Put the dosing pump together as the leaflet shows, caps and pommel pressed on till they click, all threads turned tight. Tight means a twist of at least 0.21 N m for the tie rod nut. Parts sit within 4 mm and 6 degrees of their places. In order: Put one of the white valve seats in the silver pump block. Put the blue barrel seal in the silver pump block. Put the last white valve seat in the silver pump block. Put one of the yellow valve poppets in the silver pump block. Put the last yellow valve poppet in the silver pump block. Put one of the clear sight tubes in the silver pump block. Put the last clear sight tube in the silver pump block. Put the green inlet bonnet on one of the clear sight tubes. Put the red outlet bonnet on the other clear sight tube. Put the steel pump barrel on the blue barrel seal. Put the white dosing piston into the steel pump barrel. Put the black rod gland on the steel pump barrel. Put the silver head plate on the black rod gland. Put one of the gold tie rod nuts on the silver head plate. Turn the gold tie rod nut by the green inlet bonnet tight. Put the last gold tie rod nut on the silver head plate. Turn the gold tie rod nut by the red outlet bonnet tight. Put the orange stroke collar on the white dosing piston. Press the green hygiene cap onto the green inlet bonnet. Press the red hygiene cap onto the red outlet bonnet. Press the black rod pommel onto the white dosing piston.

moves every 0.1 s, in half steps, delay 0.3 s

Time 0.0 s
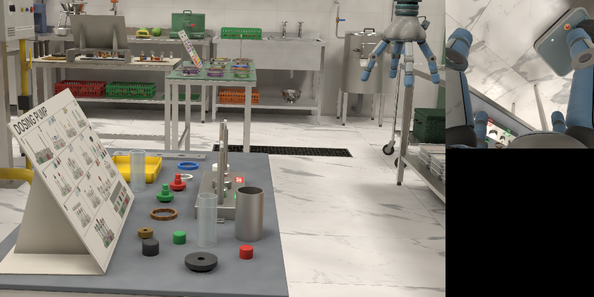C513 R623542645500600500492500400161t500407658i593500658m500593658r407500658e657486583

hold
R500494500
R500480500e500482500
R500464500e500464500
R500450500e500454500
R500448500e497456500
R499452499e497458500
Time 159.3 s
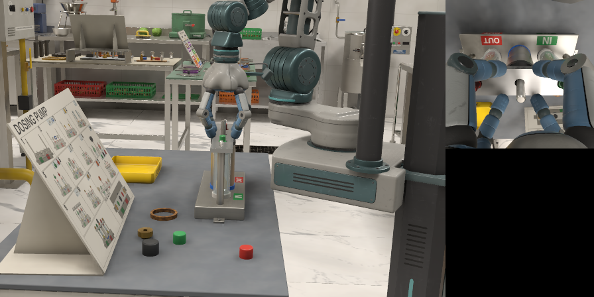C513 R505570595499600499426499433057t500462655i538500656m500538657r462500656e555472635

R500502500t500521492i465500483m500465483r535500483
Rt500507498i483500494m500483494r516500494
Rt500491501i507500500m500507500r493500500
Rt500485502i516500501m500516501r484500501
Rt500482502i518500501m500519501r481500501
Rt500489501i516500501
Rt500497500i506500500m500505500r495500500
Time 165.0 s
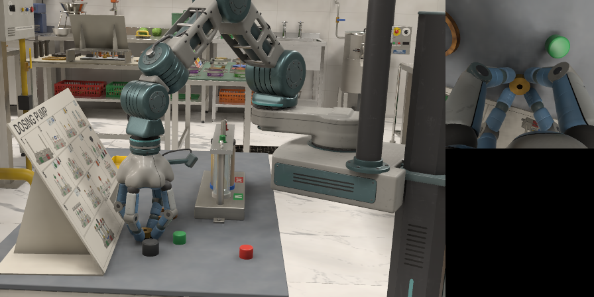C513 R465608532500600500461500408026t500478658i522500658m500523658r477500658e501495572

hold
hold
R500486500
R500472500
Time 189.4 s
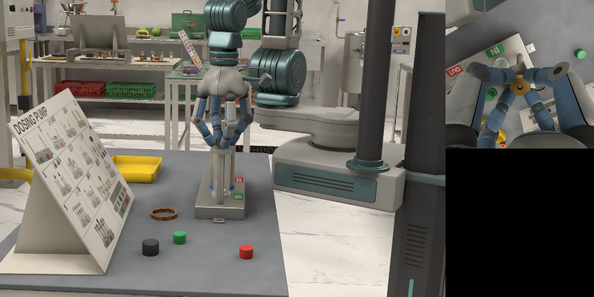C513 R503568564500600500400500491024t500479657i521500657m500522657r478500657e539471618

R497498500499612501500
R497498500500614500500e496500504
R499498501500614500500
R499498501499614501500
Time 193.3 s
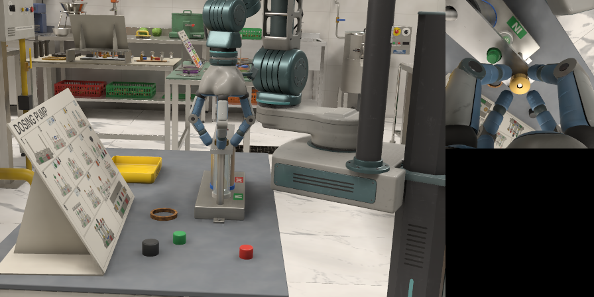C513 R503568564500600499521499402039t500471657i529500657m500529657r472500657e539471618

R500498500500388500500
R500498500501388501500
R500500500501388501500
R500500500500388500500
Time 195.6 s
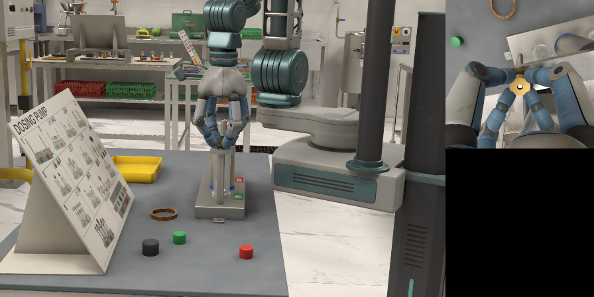C513 R503569564500600500589500546024t500479656i521500657m500521657r479500657e539471618

R500498500500612500500
R500498500499614501500
R500498500500614500500
R500498500500612500500
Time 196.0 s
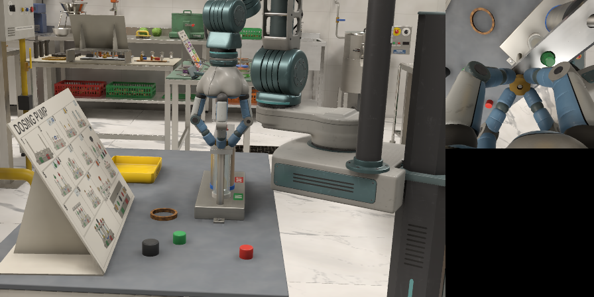C513 R503569564500600500597500476024t500479656i521500657m500521657r479500657e539471618

R500498500500612500500
R500498500500614500500
R500498500500614500500
R500498500500612500500
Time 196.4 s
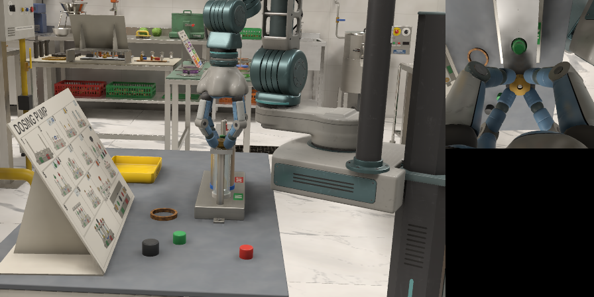C513 R503569564499600500547500412024t500479656i521500657m500521657r479500657e539471618

R500498500500612500500
R499498499499612499500
R499498499499612499500
R500498500499614501500
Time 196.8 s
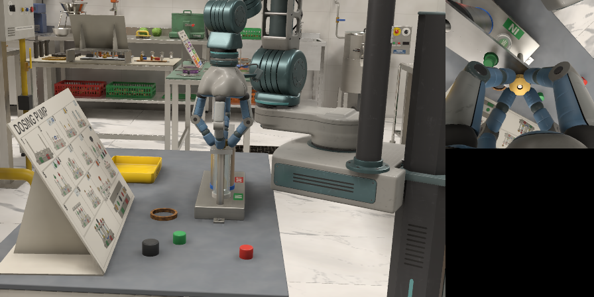C513 R503569564500600500467500406024t500479656i521500657m500521657r479500657e539471618

R500498500500614500500
R500498500500612500500
R499498499500612500500
R500498500500614500500
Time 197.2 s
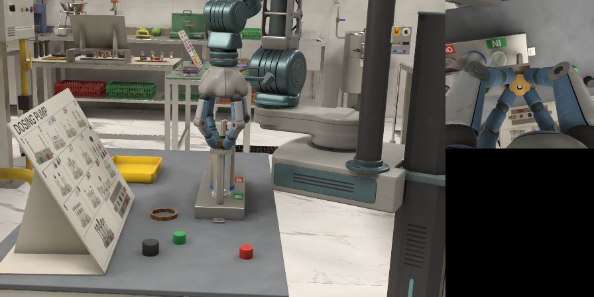C513 R503569564500600500408500462024t500479656i521500657m500521657r479500657e539471618

R500498500499614501500
R500498500499612501500e497498506
R500498500500612500500
R500498500499612499500
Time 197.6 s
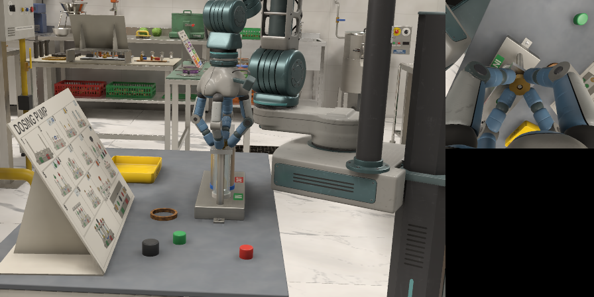C513 R503569564500600500410500543024t500479656i521500657m500521657r479500657e539471618

R499498499499612499500
R500496500499614501500
R500496500499606501500
R500498500500566500500
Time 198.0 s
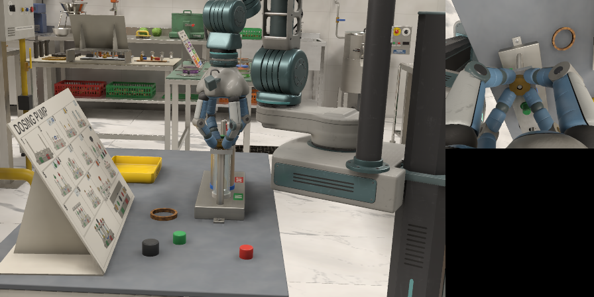C513 R503569564500600500471500596024t500479656i521500657m500521657r479500657e539471618

R500498500500524500500
hold
hold
Rt500507497i487500494m500487494r513500494
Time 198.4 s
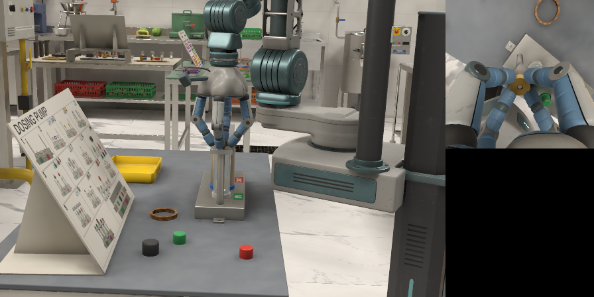C513 R503569564500600500521500598024t500479656i521500657m500521657r479500657e539471618

Rt500502499i496500498m500495498r504500498
Rt500499500i501500500m500501500r499500500
Rt500497500i503500500m500503500r497500500
R500498500t500496500i504500500m500504500r496500500
hold
Ri503500500m500503500
Rt500498500i502500500r498500500
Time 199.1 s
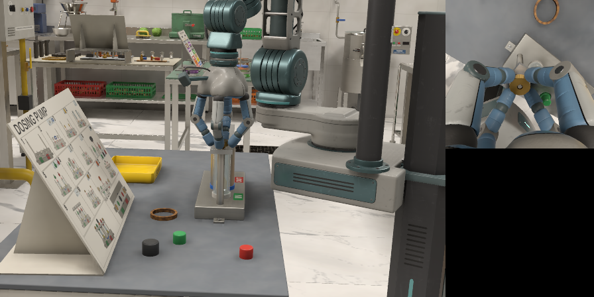C513 R503569564500600500521500598029t500477656i524500657m500524657r476500657e539471618

R500500500500494500500t500498501i502500500m500502500r498500500
R500500500500454500500
R500500500500412500500
R500500500500392500500
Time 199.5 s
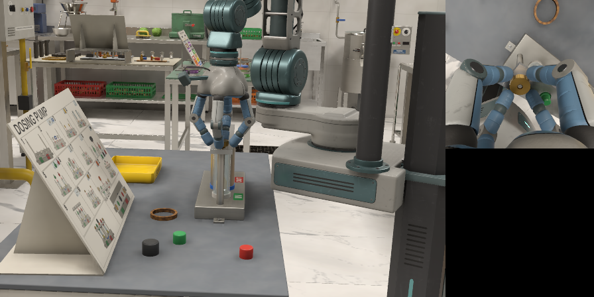C513 R503569564500600500520500598035t500473656i527500657m500527657r473500657e539471618

R500500500500388500500
R500500500501386501500
R500500500501386501500
R500500500500388500500
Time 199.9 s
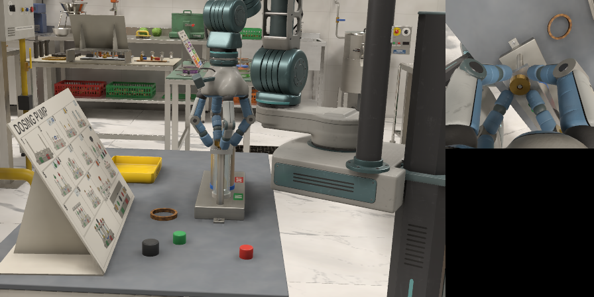C513 R503569564500600500458500591037t500472657i528500657m500528657r472500657e539471618

R501500501501388499500
R500498503500388500500
R500498500500388500500
R500500500500388500500
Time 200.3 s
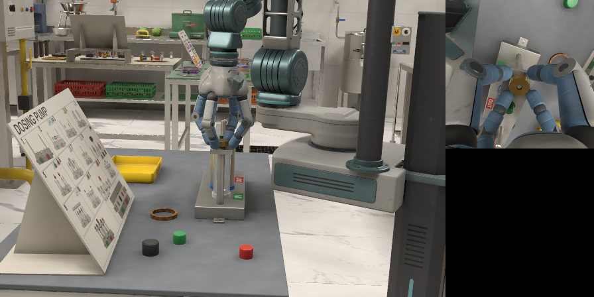C513 R503569564500600500405500530037t500472657i528500657m500528657r472500657e539471618

R500500500501386501500
R500500500501388501500
R500500500500388500500
R500500500501388499500
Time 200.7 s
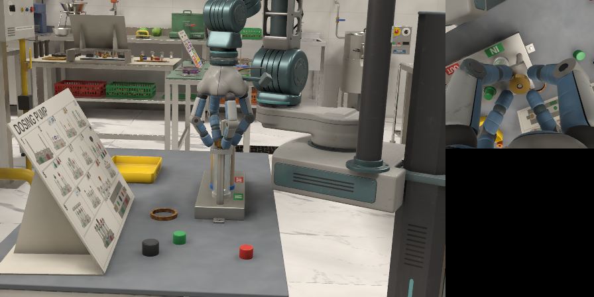C513 R503569564500600499414500449037t500472657i528500657m500528657r472500657e539471618

R500500500501388501500
R501500499501388501500
R500500500500386500500
R500500500500386500500
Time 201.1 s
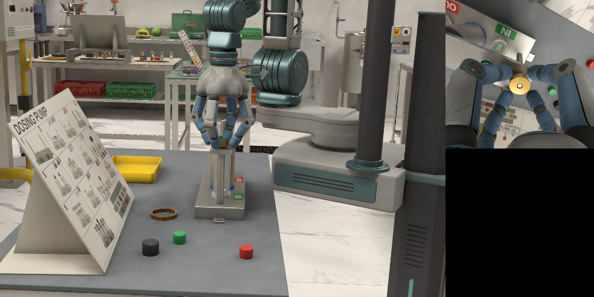C513 R503569564500600500469500405037t500472657i528500657m500528657r472500657e539471618

R500500500500388500500
R500500500501388501500
R500500500501388501500
R500500500500388500500
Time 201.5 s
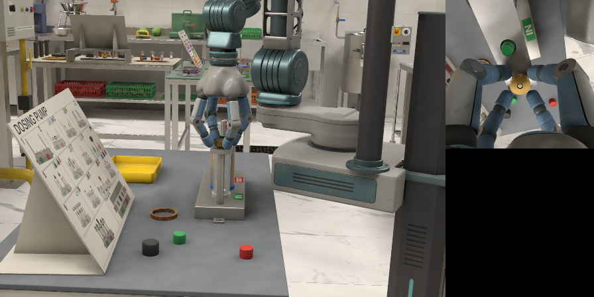C513 R503569564500600500559500419037t500472657i528500657m500528657r472500657e539471618

R500498500500388500500
R500498500500388500500
R500500500500394500500
R500502500500434500500
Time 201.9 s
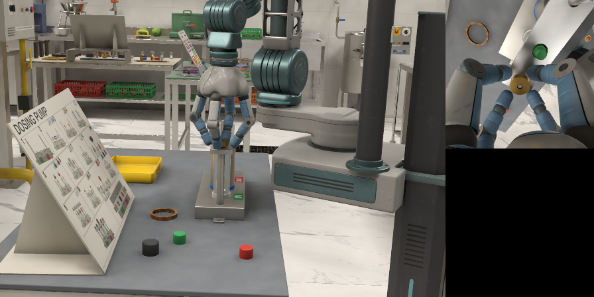C513 R503569564500600500599500489037t500472657i528500657m500528657r472500657e539471618

R500502500499476501500
hold
hold
hold
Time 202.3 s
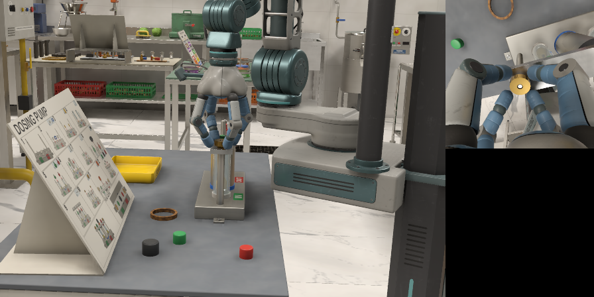C513 R503569564500600500588500548037t500472657i528500657m500528657r472500657e539471618

Rt500505500i496500500m500495500r504500500
hold
Rt500505500i496500500m500495500
Rt500505500i496500500m500495500r504500500
Rt500505500i496500500m500499500
